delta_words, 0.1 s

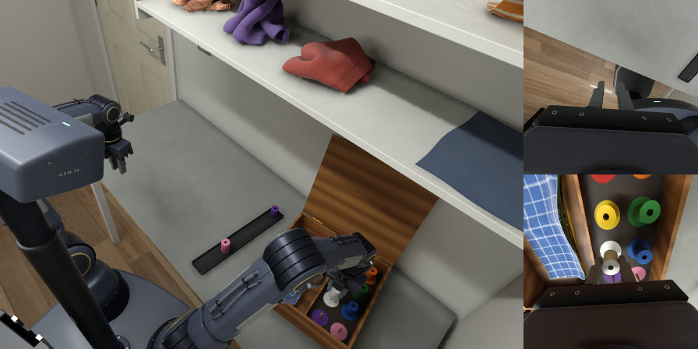R 320 938 470, 0 100 -1, 81 0 -59, 29. L -382 793 782, 0 100 0, 88 0 -48, 23. Base. Camera 1835, 7 70 71, 99 -10 0

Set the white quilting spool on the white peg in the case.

R left 1 down 6 tipaway 0 close 5 L right 0 B500500500
